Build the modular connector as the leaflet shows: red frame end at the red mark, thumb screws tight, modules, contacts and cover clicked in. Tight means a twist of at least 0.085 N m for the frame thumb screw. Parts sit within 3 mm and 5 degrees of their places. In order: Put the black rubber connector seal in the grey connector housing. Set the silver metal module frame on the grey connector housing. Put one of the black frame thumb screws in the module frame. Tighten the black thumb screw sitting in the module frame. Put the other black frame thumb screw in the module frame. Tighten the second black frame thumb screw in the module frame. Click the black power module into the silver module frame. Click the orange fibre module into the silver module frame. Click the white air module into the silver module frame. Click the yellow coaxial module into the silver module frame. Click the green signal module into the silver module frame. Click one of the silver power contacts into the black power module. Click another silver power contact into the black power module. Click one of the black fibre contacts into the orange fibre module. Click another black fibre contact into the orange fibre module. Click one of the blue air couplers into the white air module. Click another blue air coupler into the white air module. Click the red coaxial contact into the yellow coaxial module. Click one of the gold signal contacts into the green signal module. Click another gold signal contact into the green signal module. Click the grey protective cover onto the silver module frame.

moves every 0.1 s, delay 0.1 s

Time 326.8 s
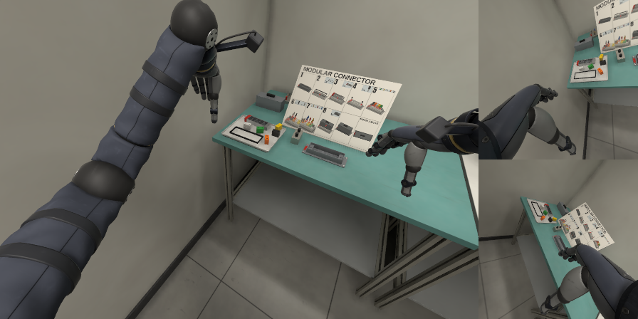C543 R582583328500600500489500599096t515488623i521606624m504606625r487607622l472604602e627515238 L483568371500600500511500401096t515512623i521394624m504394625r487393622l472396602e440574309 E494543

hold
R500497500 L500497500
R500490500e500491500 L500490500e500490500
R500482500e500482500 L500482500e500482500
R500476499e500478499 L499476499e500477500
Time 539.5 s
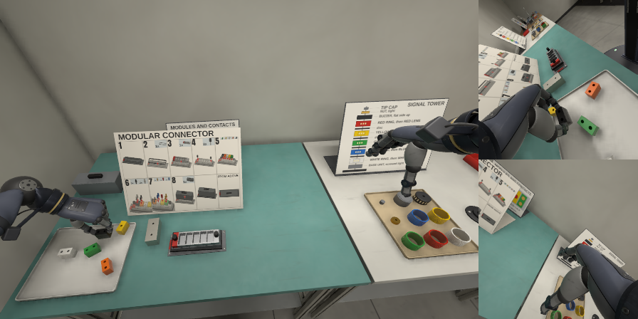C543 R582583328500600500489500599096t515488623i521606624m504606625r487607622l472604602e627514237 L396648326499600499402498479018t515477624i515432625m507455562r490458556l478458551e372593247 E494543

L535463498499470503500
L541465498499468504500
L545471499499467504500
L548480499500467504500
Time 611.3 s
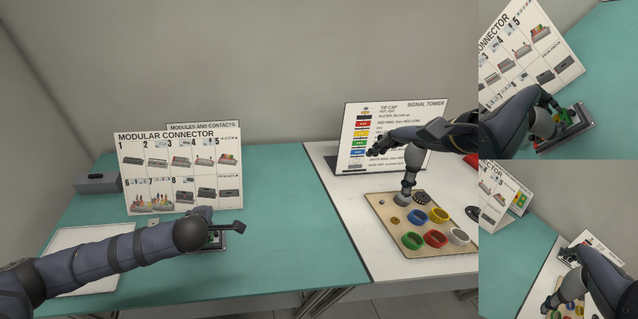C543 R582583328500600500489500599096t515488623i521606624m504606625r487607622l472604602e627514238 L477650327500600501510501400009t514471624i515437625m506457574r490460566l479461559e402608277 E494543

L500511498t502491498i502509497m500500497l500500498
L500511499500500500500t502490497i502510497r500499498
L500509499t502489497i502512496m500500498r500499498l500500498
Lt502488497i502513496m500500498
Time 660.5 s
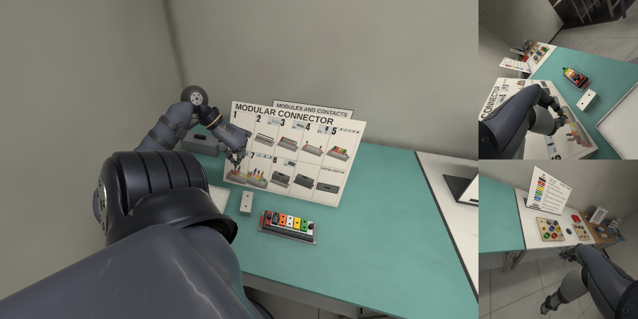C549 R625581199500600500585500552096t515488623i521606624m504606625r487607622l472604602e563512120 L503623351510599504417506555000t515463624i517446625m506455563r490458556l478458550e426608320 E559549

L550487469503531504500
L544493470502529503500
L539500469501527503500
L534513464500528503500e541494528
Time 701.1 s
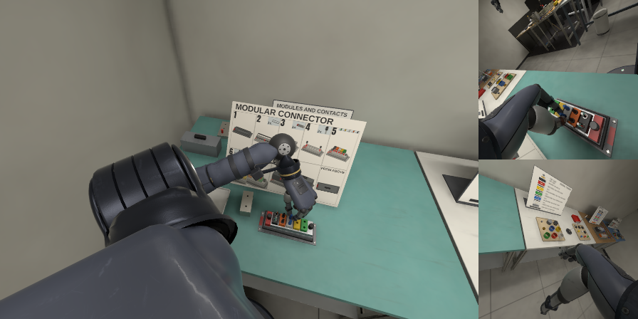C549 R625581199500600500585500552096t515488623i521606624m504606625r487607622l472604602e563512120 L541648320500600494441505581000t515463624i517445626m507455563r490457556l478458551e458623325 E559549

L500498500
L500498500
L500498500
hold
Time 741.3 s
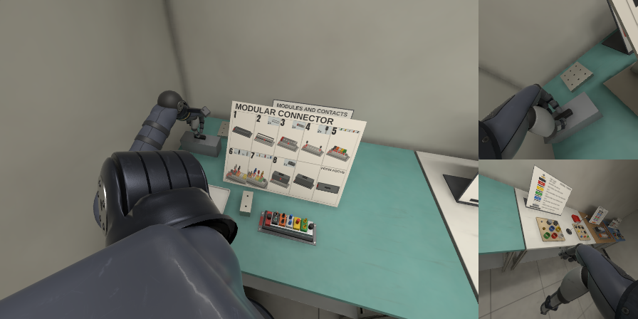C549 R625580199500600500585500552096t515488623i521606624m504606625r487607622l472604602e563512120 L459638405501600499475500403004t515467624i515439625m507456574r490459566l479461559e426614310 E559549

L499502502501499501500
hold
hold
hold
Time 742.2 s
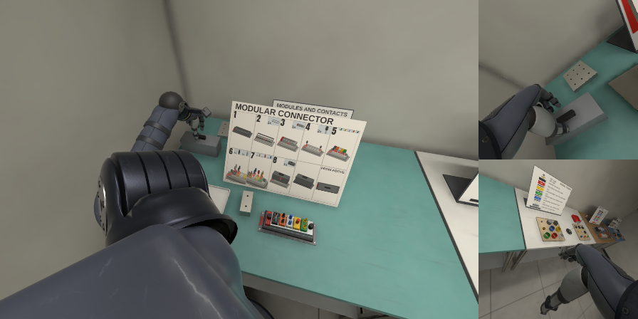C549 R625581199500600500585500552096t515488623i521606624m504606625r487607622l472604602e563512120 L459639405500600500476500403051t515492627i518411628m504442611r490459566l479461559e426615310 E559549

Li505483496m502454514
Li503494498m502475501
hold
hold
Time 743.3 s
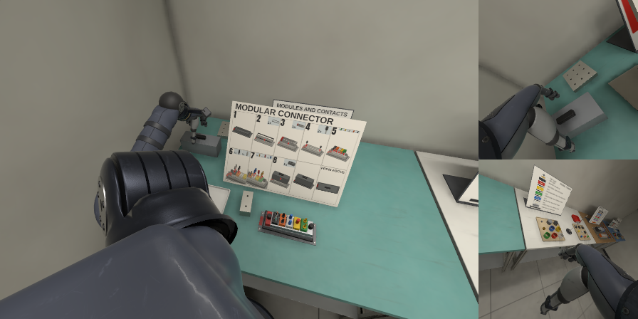C549 R625581199500600500585500552096t515488623i521606624m504606625r487607622l472604602e563512120 L459639405500600500476500403083t515501624i523405626m506402625r490459566l479461559e426615310 E559549

L500514501500501500500m500505500
L500516501t500497500i500503500
L500516500t500500501i500501500m500502500
L500516499t500501500
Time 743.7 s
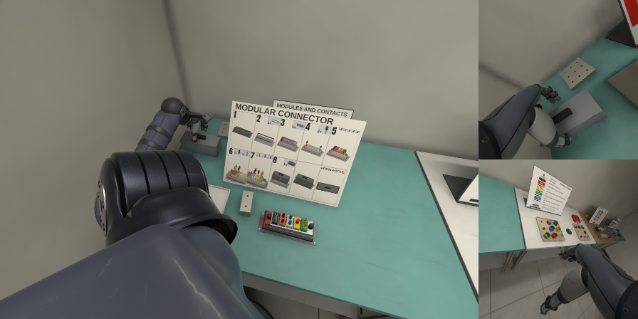C549 R625581199500600500585500552096t515488623i521606624m504606625r487607622l472604602e563512120 L459645406500600500475500403072t515496624i523410625m506407625r490459566l479461559e427616309 E559549

L500514500t500501500m500502500
L500508500
L500503500
hold
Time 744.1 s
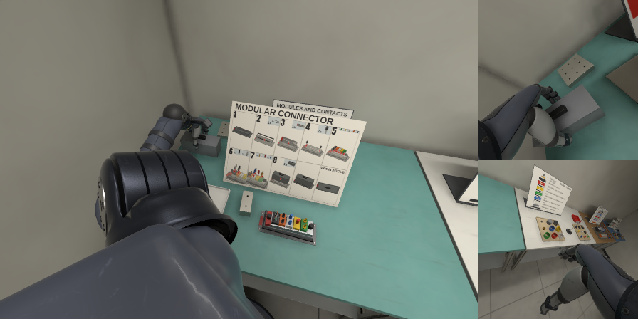C549 R625581199500600500585500552096t515488623i521606624m504606625r487607622l472604602e563512120 L459650406500600500475500403072t515497624i523410625m506409625r490459566l479461559e428617308 E559549

hold
Lt500495500i500506500m500504500
Li500507500m500505500
Lt500495500i500506500m500505500
Lt500495500i500506500m500505500
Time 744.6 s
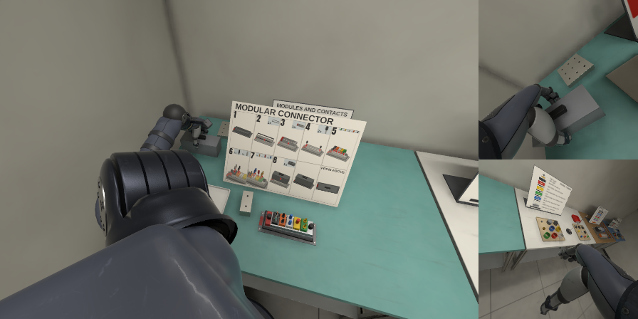C549 R625581199500600500585500552096t515488623i521606624m504606625r487607622l472604602e563512120 L459650405500600500475500403062t515492624i523417625m506414625r490459566l479461559e428617308 E559549

Lt500495500i500506500m500505500
Lt500495500i500500501m500505500
Lt500501500i500499500m500505500
Lt501492500i500505500m500503500
L500499500t502473496i499514498m500512497r500500498l500500498
L500495500t503456488i498521496m500519494r500500497
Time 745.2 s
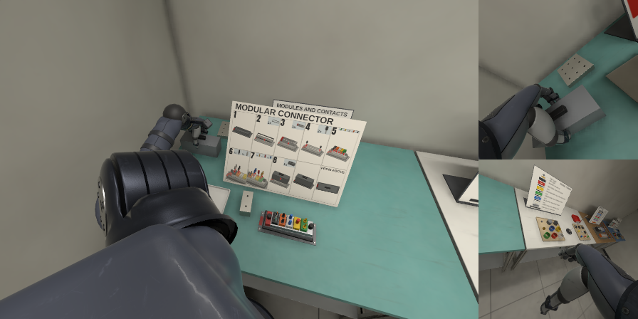C549 R625581199500600500585500552096t515488623i521606624m504606625r487607622l472604602e563512120 L459650405500600500475500403056t515490624i524419625m506419625r490459566l479461559e428617308 E559549

L500490500t504453485i498524495m499522493l501500497
L500486500t504452485i498526495m499524493r500500497
L500485500r500500497l501500498
L500489500t504453484r500500497l500500498
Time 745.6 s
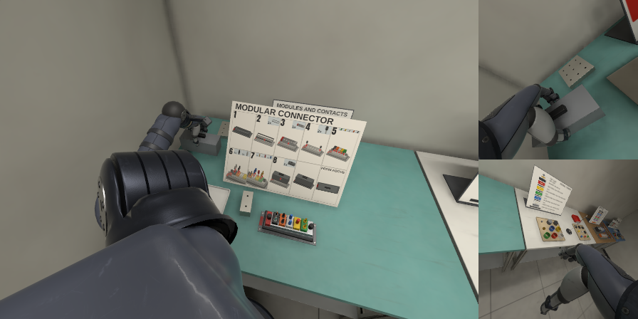C549 R625580199500600500585500552096t515488623i521606624m504606625r487607622l472604602e563512120 L459646405500600500475500403053t515488625i523420625m506420625r490460562l479461556e427616309 E559549

L500494500r500500497l500500498
L500498500
Lr500499497l500499498
hold
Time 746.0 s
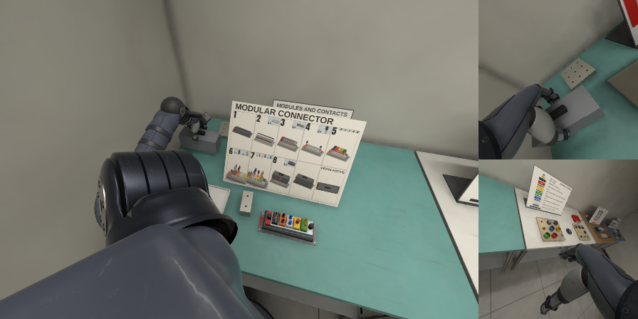C549 R625580199500600500585500552096t515488623i521606624m504606625r487607622l472604602e563512120 L459644405500600500475500403053t515488625i523420626m506420625r491459558l479460553e427616309 E559549

hold
L499484490495497495500r499499499l500499499
L498468479490496491500
L497459469491501491500
L497459461495509491500r500499499
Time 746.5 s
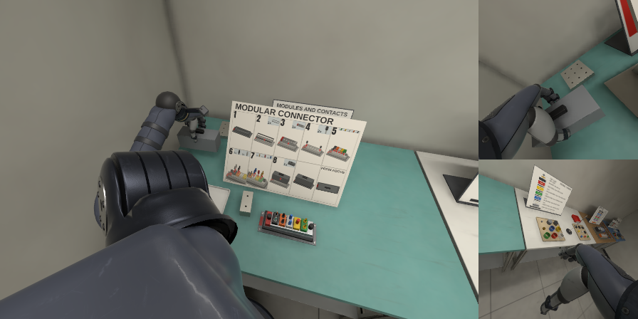C549 R625580199500600500585500552096t515488623i521606624m504606625r487607622l472604602e563512120 L459635399508599492478494403053t515488625i523420626m506420625r490458557l478459551e425614308 E559549

L497462454501519492500
L499465451506527494500
L504468452509531495500
L511470455509532496500
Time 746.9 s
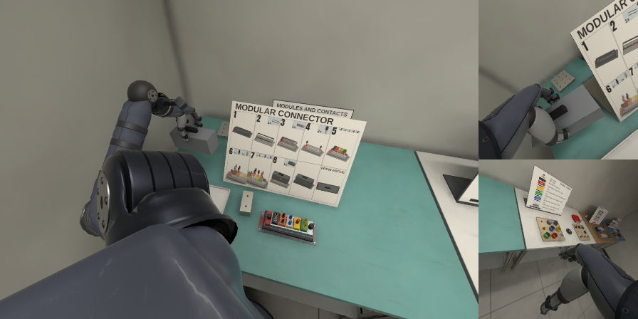C549 R625580199500600500585500552096t515488623i521606624m504606625r487607622l472604602e563512120 L459619380515599492450501414053t515488625i523420626m506420625r490457556l478459551e421614298 E559549

L521473459509533496500e500502493
L531475464508533496500
L541477469507533497500
L547480472506532497500
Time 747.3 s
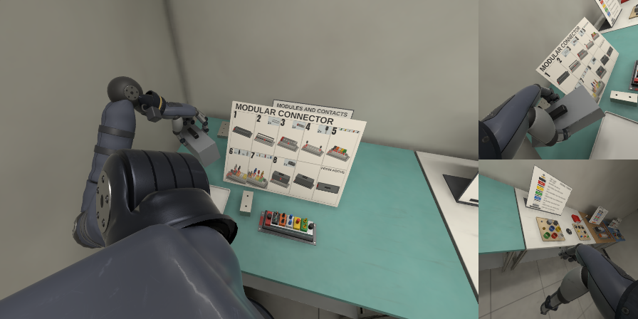C549 R625581199500600500585500552096t515488623i521606624m504606625r487607622l472604602e563512120 L469608364518598498416514447053t515488625i523420626m506420625r490457556l478459551e421614299 E559549

L550481474506531497500
L551481475507531497500
L551481476507531497500
L552481476507531497500
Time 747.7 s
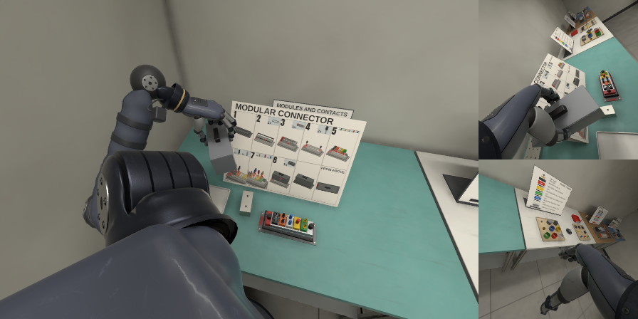C549 R625580199500600500585500552096t515488623i521606624m504606625r487607622l472604602e563512120 L491600353520598499402520492053t515488625i523420626m506420625r490457556l478459551e424611312 E559549

L552481476507531497500
L551482475507531497500
L549487475507531498500
L547493475508532499500
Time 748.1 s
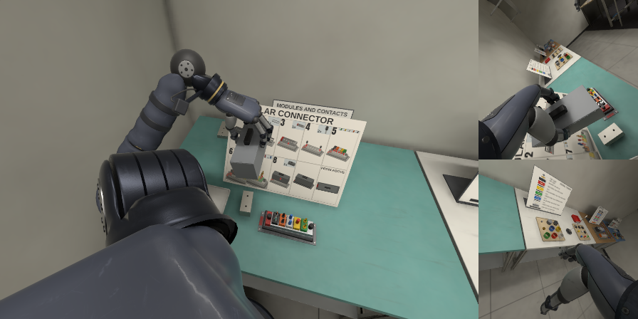C549 R625580199500600500585500552096t515488623i521606624m504606625r487607622l472604602e563512120 L512593343522597500410521538053t515488625i523420626m506420625r490457556l478459551e430601332 E559549

L541502476507532500500
L534510478506531502500
L524514483504526503500e510452530
L515516488503520502500e508456521
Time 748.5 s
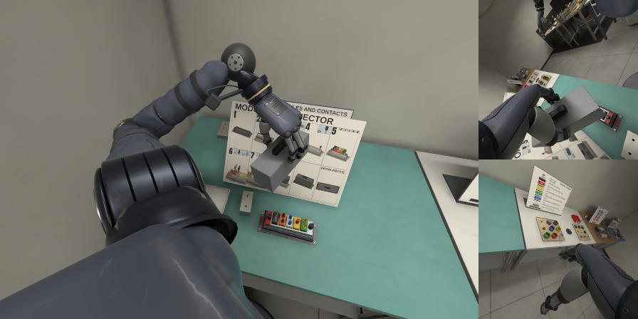C549 R625581199500600500585500552096t515488623i521606624m504606625r487607622l472604602e563512120 L528595333519598500436513576053t515488625i523420626m506420625r490457556l478459551e436581348 E559549

L511517490502516502500e513476515
L510519490502517503500e526505511
L512528488501522505500e541532507
L514539485501528507500
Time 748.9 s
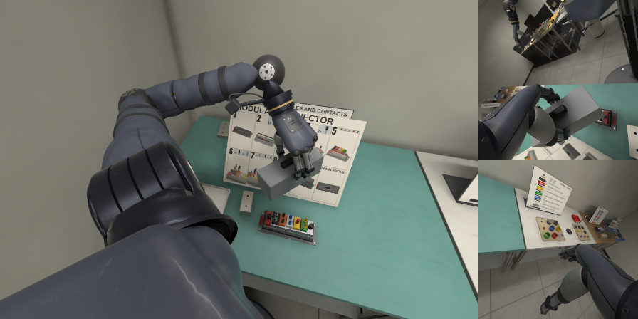C549 R625581199500600500585500552096t515488623i521606624m504606625r487607622l472604602e563512120 L533603329513599499458507590053t515488625i523420626m506420625r490457556l478459551e448582354 E559549

L514546482501531508500
L512547482500532508500
L511546482499531508500e548526493
L510543484498527507500e541511497
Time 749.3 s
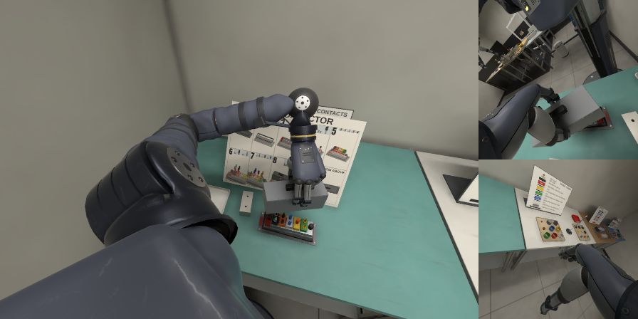C549 R625581199500600500585500552096t515488623i521606624m504606625r487607622l472604602e563512120 L538624321500600495502505600053t515488625i523420626m506420625r490457556l478459551e470597351 E559549

L506534490499517505500e524500501
L502524496499508502500e509496502
L500514499e501497502
L499506500
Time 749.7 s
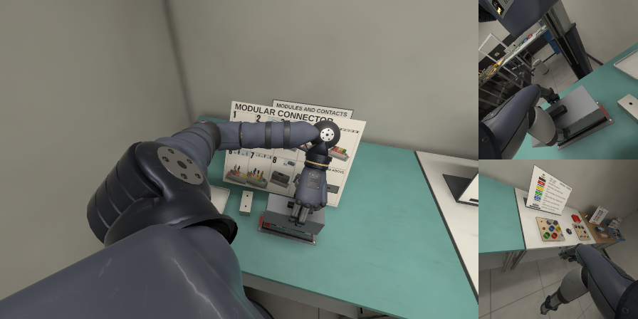C549 R625581199500600500585500552096t515488623i521606624m504606625r487607622l472604602e562512120 L540637318492600494524508597053t515488625i523420626m506420625r490457556l478459551e477597352 E559549

hold
hold
hold
L501506500
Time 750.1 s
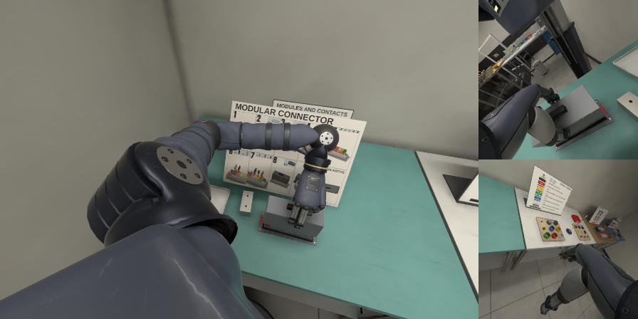C549 R625581199500600500585500552096t515488623i521606624m504606625r487607622l472604602e563512120 L540638318493600494524508597053t515488625i523420626m506420625r490457556l478459551e476597352 E559549

L502511501501499500500
L501511500
L500507500500499500500
L500504499
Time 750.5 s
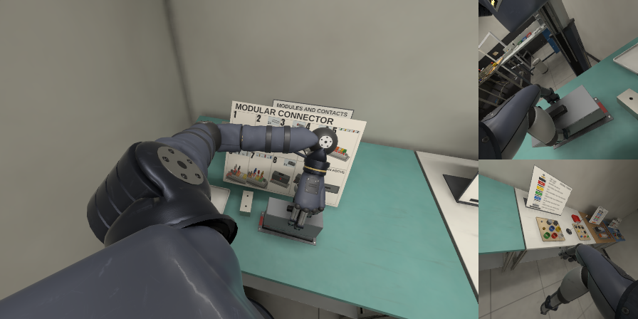C549 R625580199500600500585500552096t515488623i521606624m504606625r487607622l472604602e563512120 L541642318492600495523507597053t515488625i523420626m506420625r490457556l478459551e476598351 E559549

L499501499
L498499498
L497499498
L498501498502500499500
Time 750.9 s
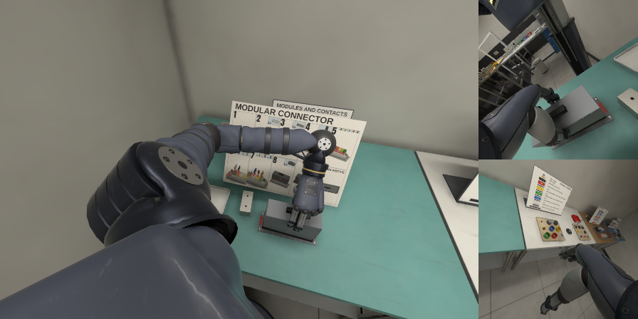C549 R625580199500600500585500552096t515488623i521606624m504606625r487607622l472604602e563512120 L540642317493600494522507597053t515488625i523420626m506420625r490457556l478459551e476598351 E559549

L498502498504500497500
L498502497504500497500
L498502497504500497500
L499503499
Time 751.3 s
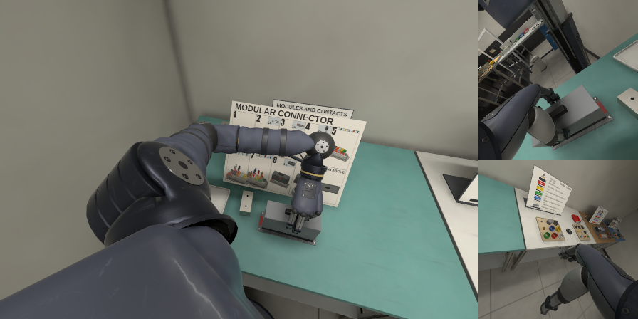C549 R625580199500600500585500552096t515488623i521606624m504606625r487607622l472604602e563512120 L540643316496600499523501597053t515488625i523420626m506420625r490457556l478459551e474598351 E559549

L500504500
L501505500
L501507500
L500508500
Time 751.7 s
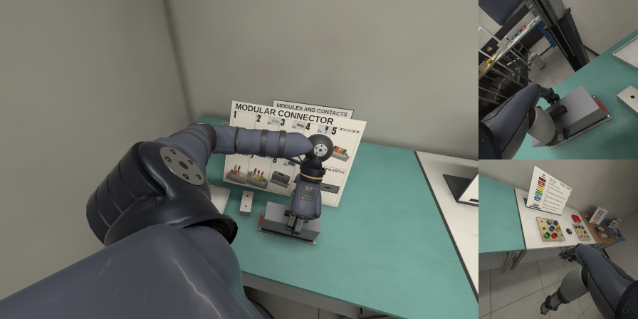C549 R625581199500600500585500552096t515488623i521606624m504606625r487607622l472604602e563512120 L540645316497600501523500597053t514488625i523420626m506420625r490457556l478459551e474598351 E559549

L500507500
hold
hold
L501504500
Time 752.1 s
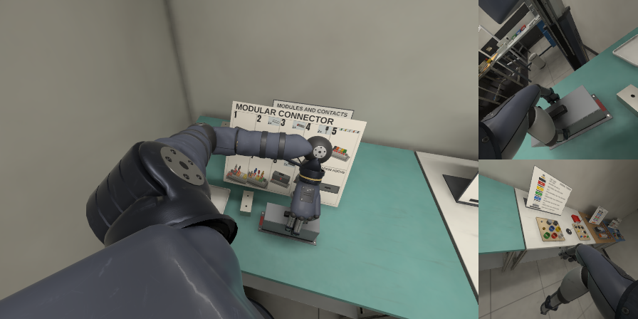C549 R625581199500600500585500552096t515488623i521606624m504606625r487607622l472604602e563512120 L540646317497600501523500597053t515488624i524420626m506420625r490457556l478459551e474599351 E559549

L501502500
L501500500
L501498500
hold
L501498500
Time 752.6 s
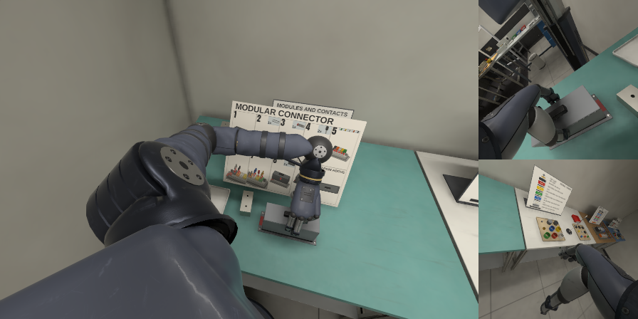C549 R625580199500600500585500552096t515488623i521606624m504606625r487607622l472604602e563512120 L539646316497600501523500597053t515488624i524420626m506420625r490457556l478459551e474599351 E559549

hold
Lt506453484
Lt504463491i498519497m499518496
Lt501487499i499507499m500506499
L501496500t500501500i500499500m500499500
L501487500t500502500i500498500m500498500
L501477499t500502500i500497500m500497500
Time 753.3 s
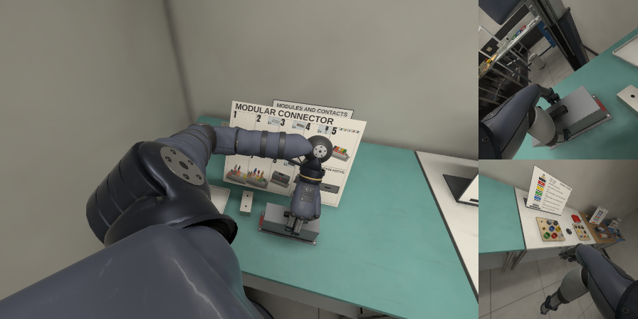C549 R625580199500600500585500552096t515488623i521606624m504606625r487607622l472604602e563512120 L540644316497600501523500597058t515490625i524418626m506417626r490457556l478459551e474598351 E559549

L499471496501500500500t500503500i500497500m500497500
L497469492t500510499i500489500m500489500r500500503l500501502
L496467489t500513500i500486500m500486500r500501504l500502505
L496468486t500509500i500492500m500492500r500502507l500501504
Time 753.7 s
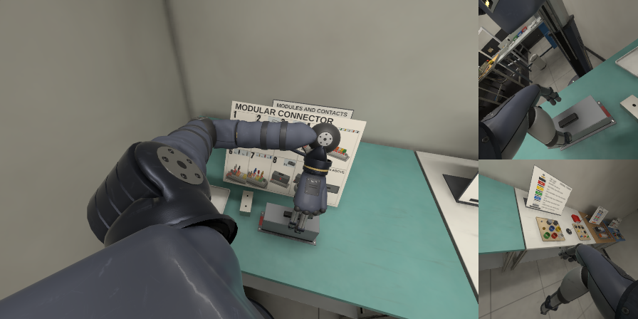C549 R625581199500600500585500552096t515488623i521606624m504606625r487607622l472604602e563512120 L539631313498600502523499597078t515500624i524406626m506407626r490458559l478460554e475595353 E559549

L497475488t500503500
L498483491t500499500r500499503l500500502
L498491495r500500502
L499496498r500500502
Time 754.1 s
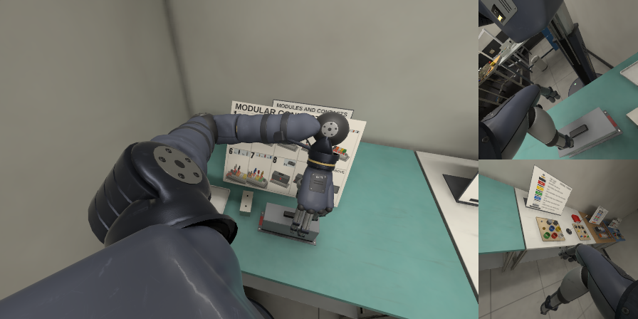C549 R625581199500600500585500552096t515488623i521606624m504606625r487607622l472604602e563512120 L538623310497600502523499597083t515503624i524405626m506404626r490459564l478460557e476593354 E559549

L500498500l501500502
Lr500501501
hold
Ll500501501
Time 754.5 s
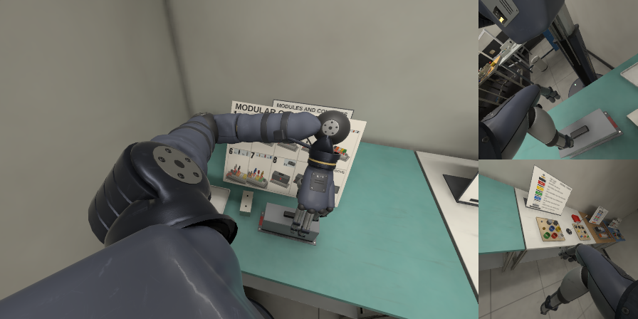C549 R625581199500600500585500552096t515488623i521606624m504606625r487607622l472604602e563512120 L538622309497600502523499597083t515502624i524405626m506404626r490460566l479460559e477593354 E559549

hold
hold
hold
hold
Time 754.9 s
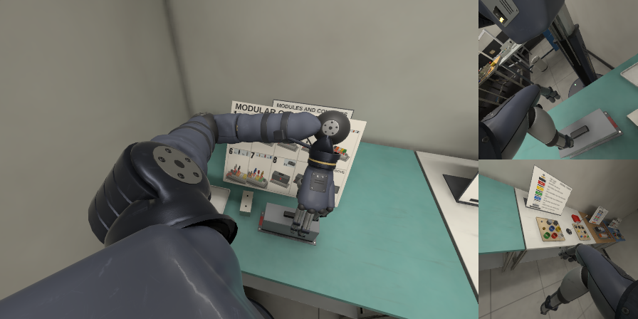C549 R625580199500600500585500552096t515488623i521606624m504606625r487607622l472604602e563512120 L538622309497600501523499597083t515502624i524405626m506404626r490460566l478461560e477593354 E559549

hold
hold
hold
hold
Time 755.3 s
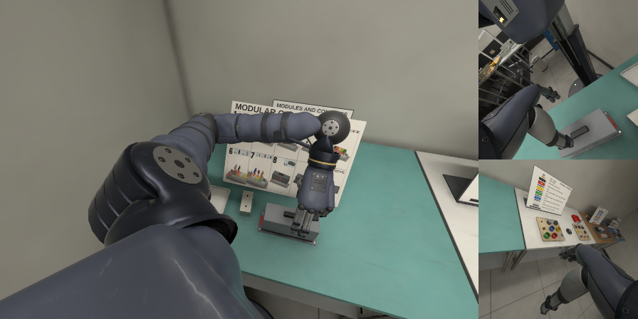C549 R625580199500600500585500552096t515488623i521606624m504606625r487607622l472604602e563512120 L538622309497600501523499597083t515502624i524405626m506404626r490460566l478461560e477593354 E559549

done
